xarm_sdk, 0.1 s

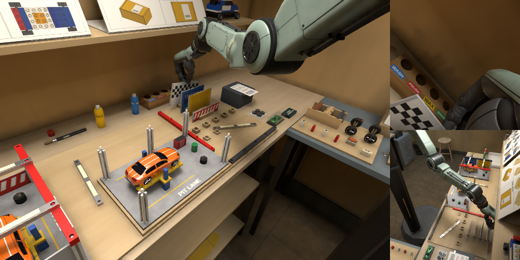R 315 -732 932, -15 -21 -97, 71 -70 5, 0, tips 20 48 148, 31 65 150, 8 63 149, -13 49 74. Base. Camera 326 148 1292, -6 -82 -57, -100 2 8
arm.set_servo_cartesian([315.3, -732.1, 932.5, 177.3, 14.9, 44.4])
arm.set_gripper_position(0)
arm.move_thumb(19.7, 48.4, 147.5)
arm.move_index(30.9, 65.4, 150.2)
arm.move_middle(7.8, 62.6, 148.7)
arm.move_ring(-13.3, 48.5, 74.0)
base.move(0.0, 0.0, 0.0)

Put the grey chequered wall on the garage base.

arm.set_servo_cartesian([315.3, -732.5, 932.5, 177.3, 14.9, 44.4])
arm.set_gripper_position(3)
arm.move_thumb(20.5, 56.9, 145.3)
arm.move_index(28.9, 58.4, 147.2)
arm.move_middle(7.6, 59.0, 147.6)
arm.move_ring(-13.3, 49.5, 71.0)
